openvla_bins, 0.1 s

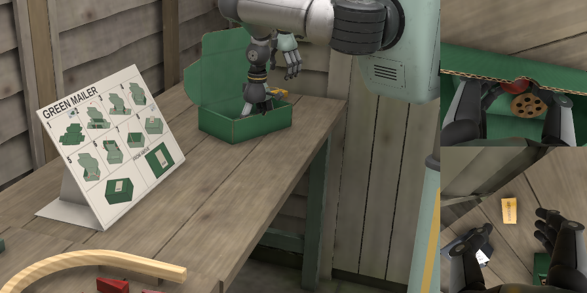R 223 -275 2164, -1 85 52, 64 41 -65, 76, tips 0 -47 145, 23 46 146, 0 46 147, -23 45 146. L 112 -66 1897, -1 92 38, -69 27 -67, 45, tips 0 33 144, 23 -21 147, 0 -30 146, -23 -18 146. Base. Camera 702, 1 -92 -39

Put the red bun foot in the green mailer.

127 132 132 128 129 129 151 128 130 129 128 126 128 128 126 128 128 126 128 128 128 128 128 128 128 62 128 132 129 128 125 129 128 126 128 128 126 129 128 128 128
